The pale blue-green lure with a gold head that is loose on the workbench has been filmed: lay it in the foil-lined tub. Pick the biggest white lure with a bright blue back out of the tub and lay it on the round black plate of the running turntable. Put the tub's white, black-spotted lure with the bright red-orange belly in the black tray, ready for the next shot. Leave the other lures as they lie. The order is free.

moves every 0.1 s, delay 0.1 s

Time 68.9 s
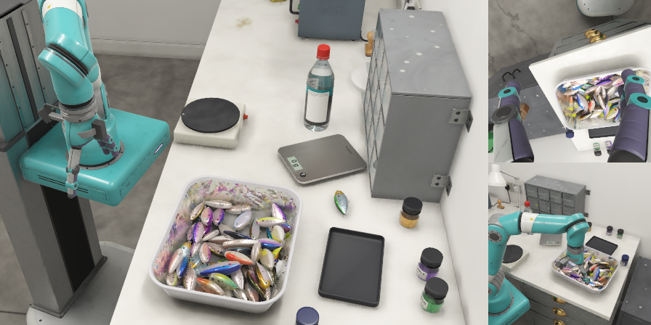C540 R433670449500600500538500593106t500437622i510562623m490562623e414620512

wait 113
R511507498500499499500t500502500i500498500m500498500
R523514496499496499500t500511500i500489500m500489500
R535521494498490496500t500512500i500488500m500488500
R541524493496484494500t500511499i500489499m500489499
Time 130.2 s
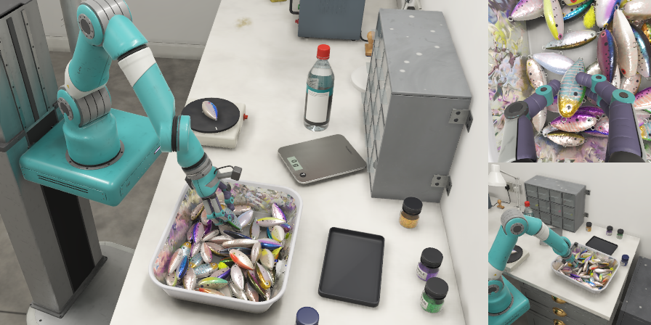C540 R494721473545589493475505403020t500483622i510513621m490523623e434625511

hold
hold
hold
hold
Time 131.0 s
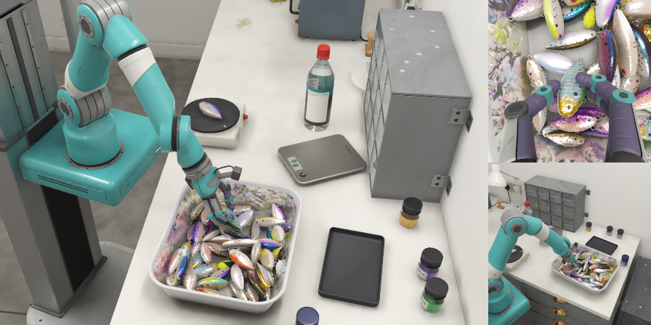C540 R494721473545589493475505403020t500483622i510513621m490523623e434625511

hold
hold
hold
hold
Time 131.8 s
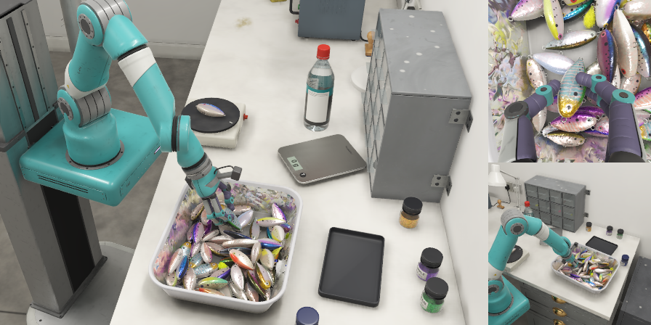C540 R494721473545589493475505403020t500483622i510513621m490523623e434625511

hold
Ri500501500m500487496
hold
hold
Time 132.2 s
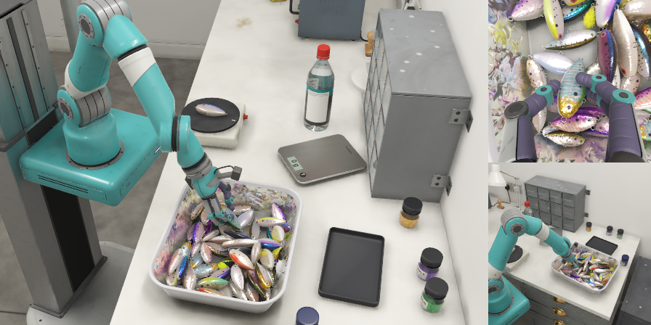C540 R494721473545589493475505403020t500483622i510513621m490523623e434625511

hold
hold
hold
hold
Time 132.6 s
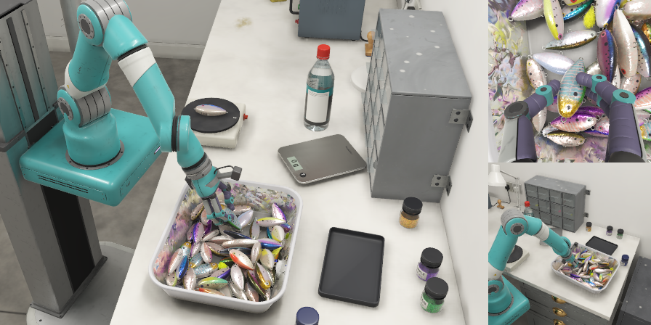C540 R494721473545589493475505403020t500483622i510513621m490523623e434625511

hold
hold
hold
hold
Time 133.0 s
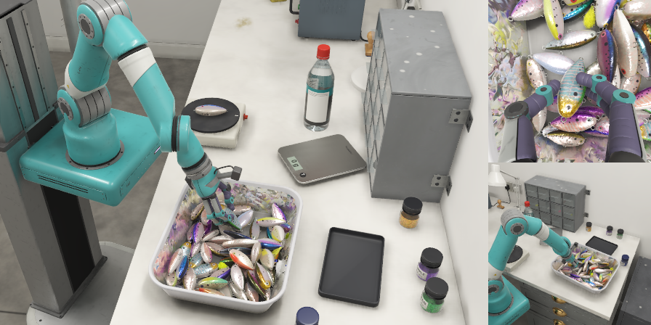C540 R494721473545589493475505403020t500483622i510513621m490523623e434625511

hold
hold
hold
R500501501499500497500
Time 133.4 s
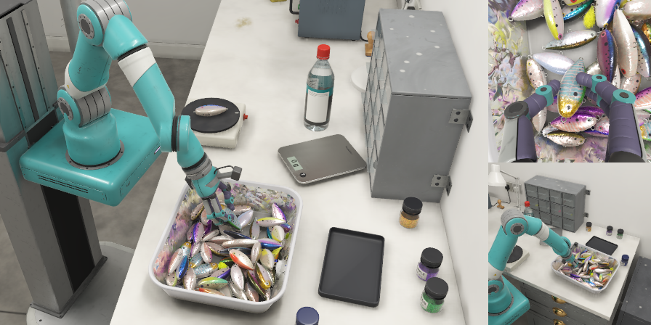C540 R494721473545589493475505403020t500483622i510513621m490523623e434625511

R498502502497500494500
R497502502496500492500
R497502502495500491500
R497503501495500491500
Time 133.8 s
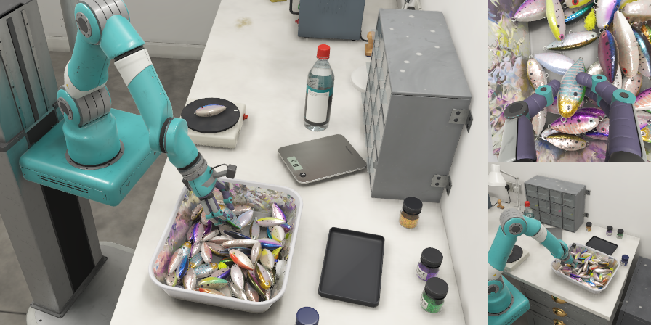C540 R493722474554584489476502403020t500483622i510513621m490523623e433624511

R497503501495500491500
R498503501495500491500
R498503500495500492500
R498502500496501494500
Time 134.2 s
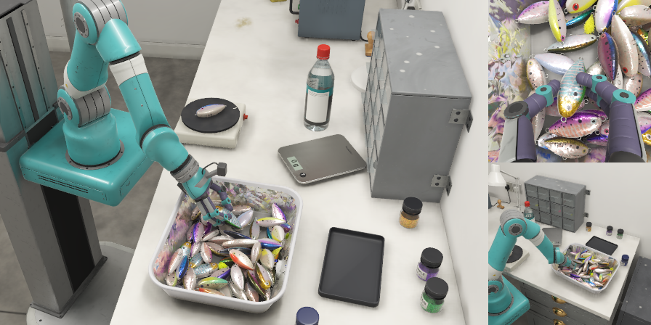C540 R493723474563576483476499403020t500483622i510513621m490523623e432625510

R498501500497501496500
hold
hold
hold
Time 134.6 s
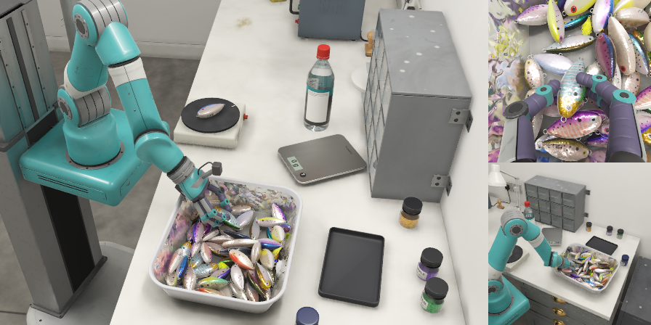C540 R492723474566573480475497403020t500483622i510513621m490523623e432625510

Rt500505499m500491498
Rt500502499m500497499
Rt500499500i500501500m500501500
Rt500498500i500503500m500502500
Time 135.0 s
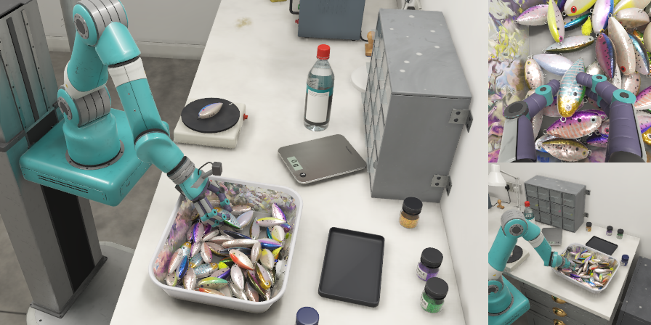C540 R492723474566573481475497403022t500482622i510514621m490524623e432625510

Rt500497500i500504500m500503500
Rt500495500i500505501m500504500
Rt500494500i500507501m500504500
Ri500506502m500501500
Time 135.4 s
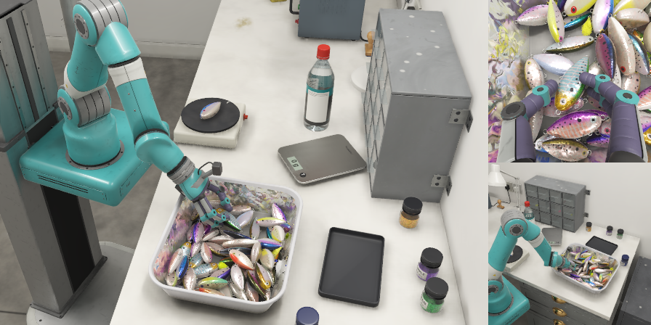C540 R492723474566573481475497403031t500478623i510519622m490527623e432625510

Ri500505501m500497500
Ri500504501m500497500
hold
hold
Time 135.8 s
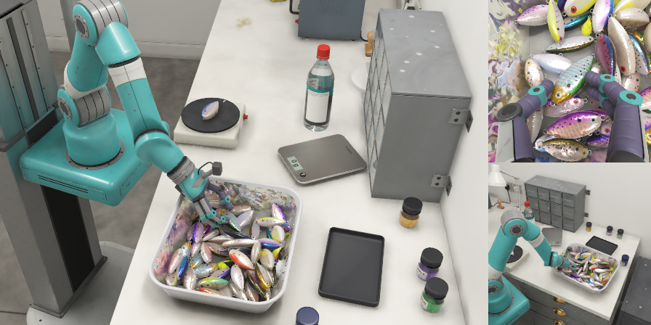C540 R492723474566573481475497403035t500475623i510524623m490525623e432625510

R499493500
R497484500500500499500
R495475500502501497500
R495471499505501494500t500501500m500499500
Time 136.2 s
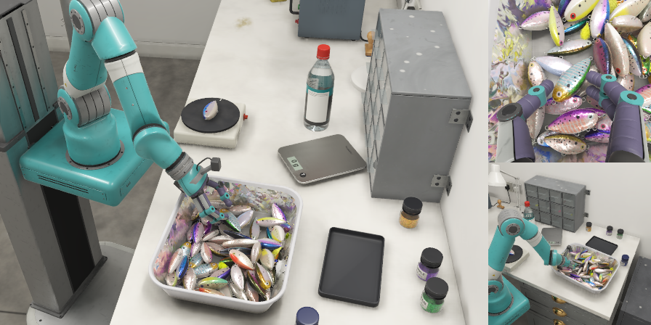C540 R491717474567572481474498403035t500475623i510524623m490525623e428622513

R498474495509502492500i500499500m500498500
R501482491513502492500
R503488487516501494500m500499500
R504492485516500497500
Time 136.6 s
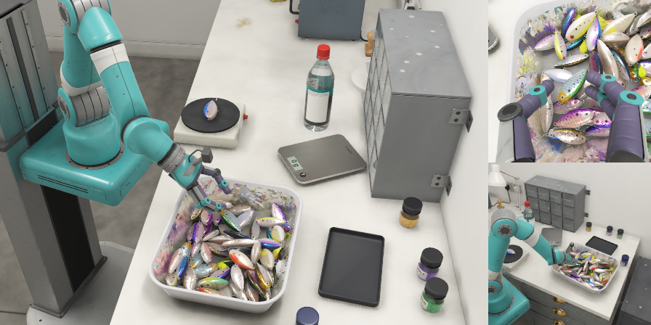C540 R491709471574567491473517405034t500476623i510524623m490523623e424621512

R505495485516499500500
R506496484515498502500
R506497484514498505500
R506498484513498508500
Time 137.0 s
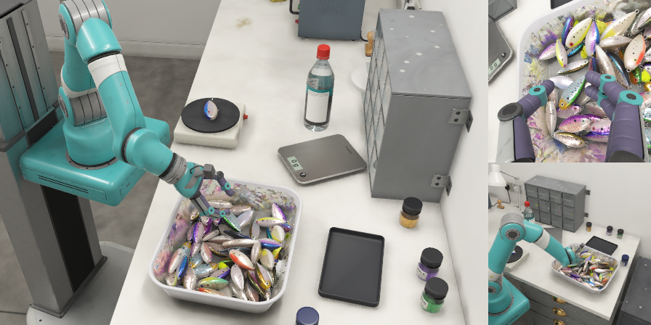C540 R493707465572569507474536410033t500476623i510524623m490523623e427625504

R506498484511498511500
R507498484508498513500
R507498484506499516500
R507497485504501518500
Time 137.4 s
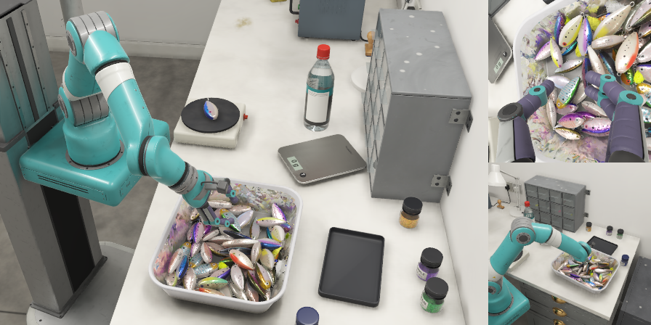C540 R496706459558579518469543415033t500476623i510524623m490523623e432631498

R507497485501503520500
R507497485498506521500
R507497485495509522500
R508497485493512522500
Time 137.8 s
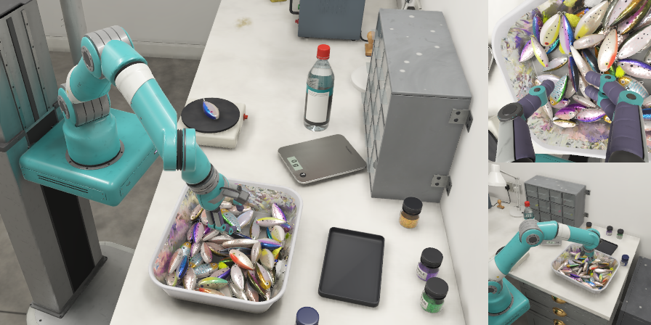C540 R498705453534593514451530418033t500476623i510524623m490523623e439637495

R508498485491515521500
R508499483489517519500
R508504481489515514500
R508509481490512509500
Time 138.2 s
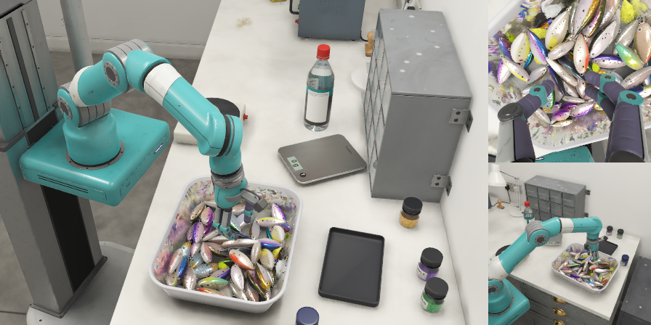C540 R501705446510599496430504429033t500476623i510524623m490523623e449645494

R505513488494507505500
R501513496
R499508500
hold
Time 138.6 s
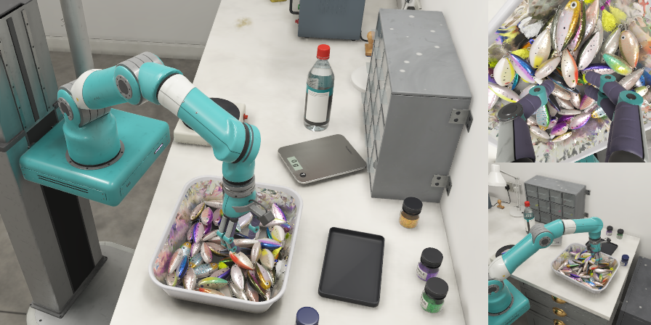C540 R502710442505599491426497433033t500476623i510524623m490523623e452648493

hold
hold
hold
hold
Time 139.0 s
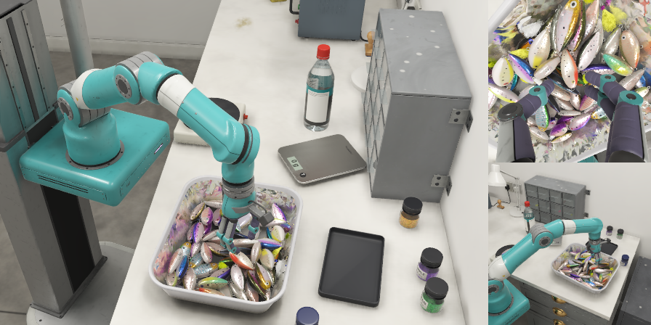C540 R502710442505599491426498433033t500476623i510524623m490523623e452648493

hold
hold
hold
hold
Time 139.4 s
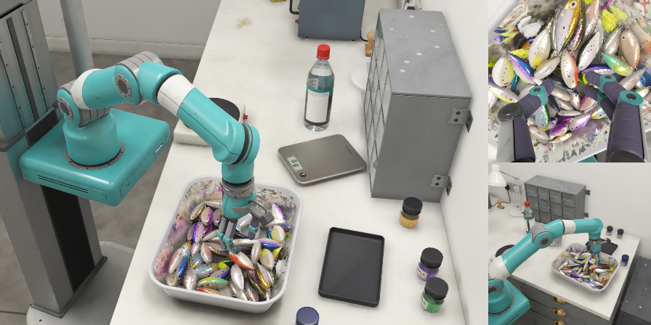C540 R502710442505599491426498433033t500476623i510524623m490523623e452648493

hold
hold
hold
hold
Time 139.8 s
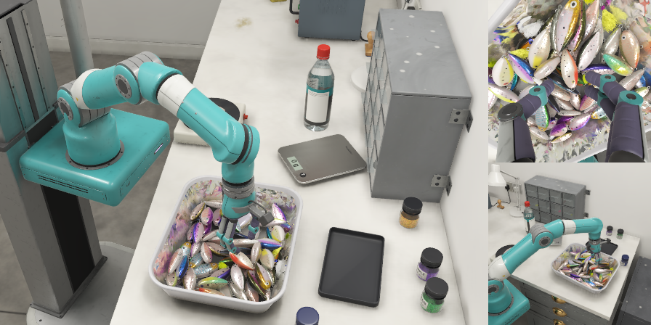C540 R502710442505599491426498433033t500476623i510524623m490523623e452648493

hold
hold
hold
hold
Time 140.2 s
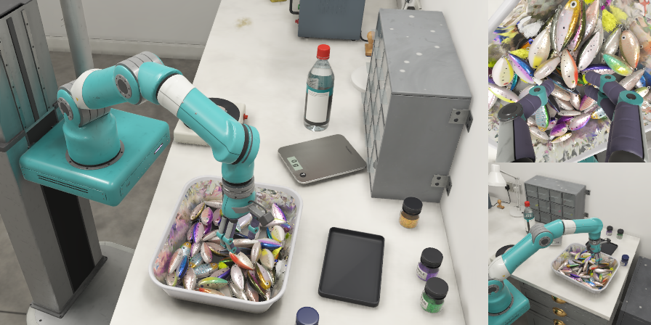C540 R502710442505599491426498433033t500476623i510524623m490523623e452648493

hold
hold
hold
hold
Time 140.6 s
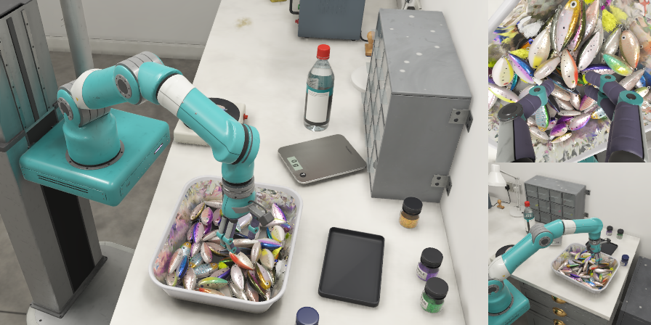C540 R502710442505599491426498433033t500476623i510524623m490523623e452648493

hold
hold
hold
hold
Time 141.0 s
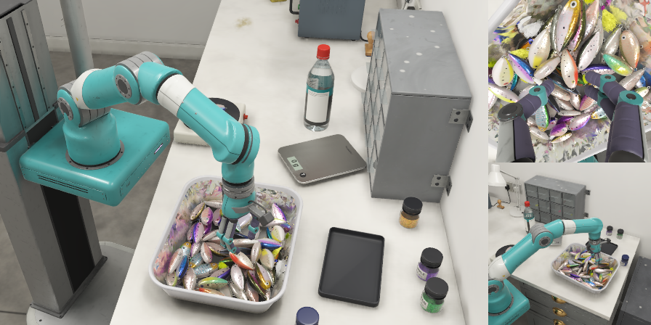C540 R502710442505599491426498433033t500476623i510524623m490523623e452648493

hold
hold
hold
hold
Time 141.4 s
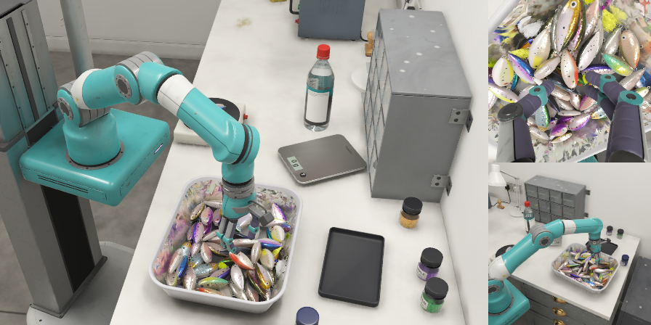C540 R502710442505599491426498433033t500476623i510524623m490523623e452648493

hold
hold
hold
hold
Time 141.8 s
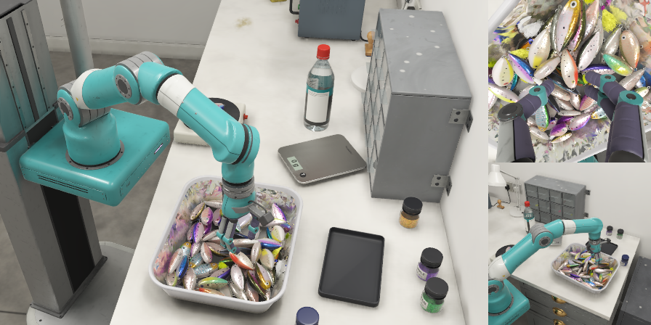C540 R502710442505599491426498433033t500476623i510524623m490523623e452648493

hold
hold
hold
hold
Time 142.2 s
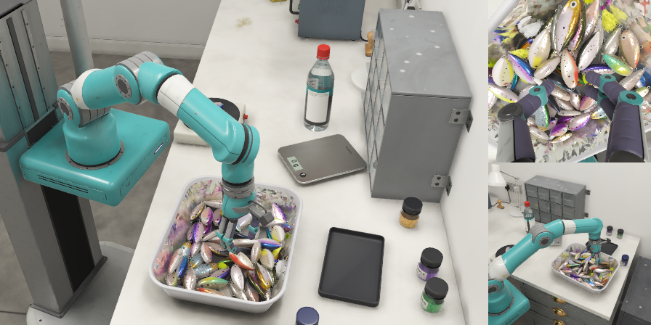C540 R502710442505599491426498433033t500476623i510524623m490523623e452648493

hold
hold
hold
hold
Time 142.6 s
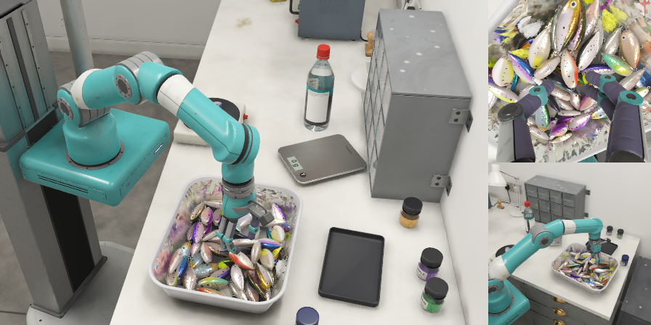C540 R502710442505599491426498433033t500476623i510524623m490523623e452648493

R499514502499499501500i500499500m500499500
R498527504498497503500
R497529505497497504500
R497524503497497503500
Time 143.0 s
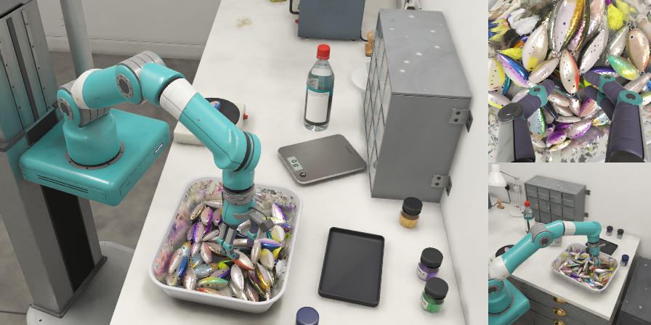C540 R501717443503599489428495431033t500476623i510523623m490523623e452648494

R498517502
R499513501
hold
R499503500
